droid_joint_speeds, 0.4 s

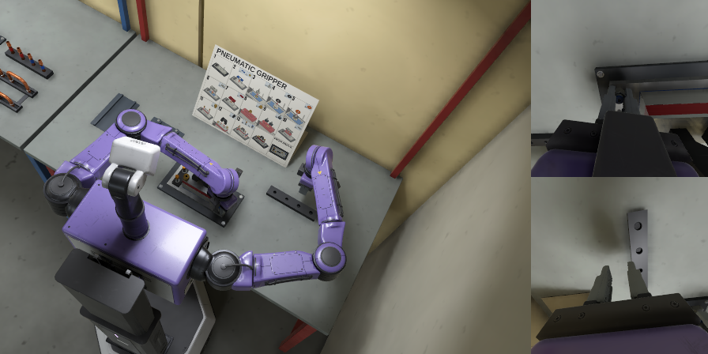R joints 97 66 82 95 59 107 89, 521 -359 84, 0 0 -100, -100 6 0, 30. L joints 86 -1 87 99 -60 -106 -66, 329 -123 44, 0 0 -100, 34 94 0, 17. Torso joints 693. Base. Camera -275 -341 1547, 46 8 -88, 40 -91 13

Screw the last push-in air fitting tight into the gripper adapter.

[0.01, 0.00, 0.00, 0.00, 0.00, 0.01, 0.00, 0.68, 0.09, 0.00, -0.06, 0.01, 0.04, 0.11, 0.46, 1.00, -0.003, 0.000, 0.000, 0.000]
